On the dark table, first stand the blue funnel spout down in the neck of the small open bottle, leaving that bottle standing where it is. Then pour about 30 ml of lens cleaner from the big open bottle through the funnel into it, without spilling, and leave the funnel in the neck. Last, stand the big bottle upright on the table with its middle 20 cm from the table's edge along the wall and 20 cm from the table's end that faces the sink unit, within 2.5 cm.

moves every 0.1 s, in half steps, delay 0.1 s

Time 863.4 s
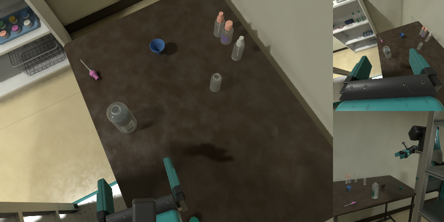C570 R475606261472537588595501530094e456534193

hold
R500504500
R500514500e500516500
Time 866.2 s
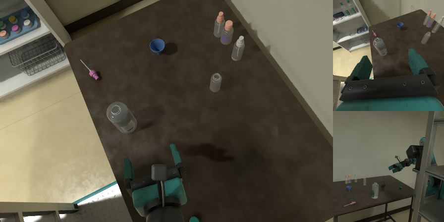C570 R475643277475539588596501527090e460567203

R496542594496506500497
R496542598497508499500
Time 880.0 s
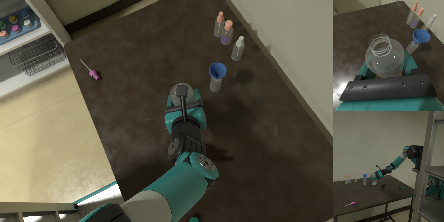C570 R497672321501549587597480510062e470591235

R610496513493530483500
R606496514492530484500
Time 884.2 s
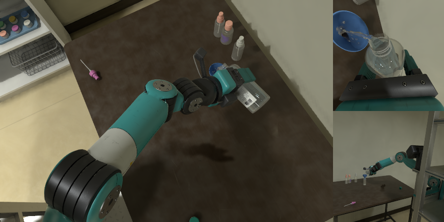C570 R533669328576552538548415521062e456603256

hold
hold
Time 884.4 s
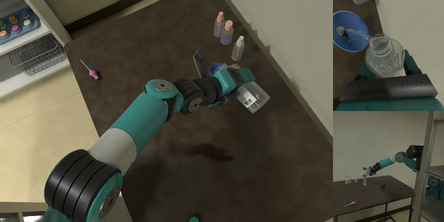C570 R533669328576552538548415521062e456603256

R500498500497500499500
hold
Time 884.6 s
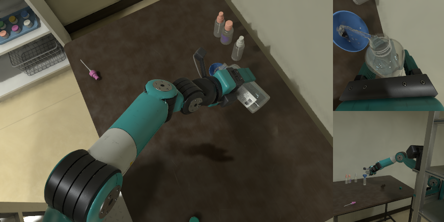C570 R533669328576552538548415521062e456603256

R497498499500500500500
R499498498
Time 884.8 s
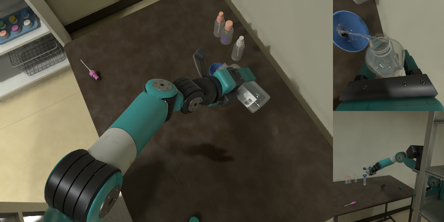C570 R533669328577552538547415522062e456604256

hold
hold
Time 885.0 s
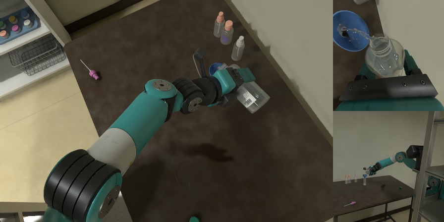C570 R533669328576552538548415522062e456603256

hold
hold
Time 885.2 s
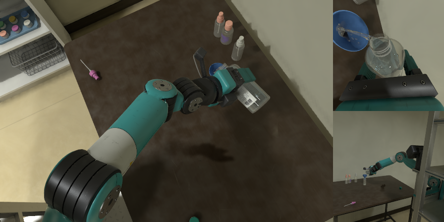C570 R533669328576552538548415522062e456603256

hold
hold
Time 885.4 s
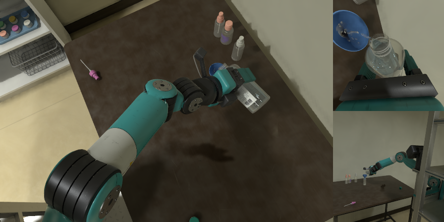C570 R533669328576552538548415522062e456603256

R500498500499500498500
hold
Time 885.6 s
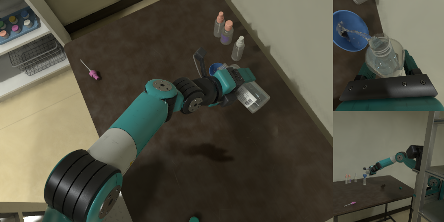C570 R533669328576552538548415522062e456603256

hold
hold
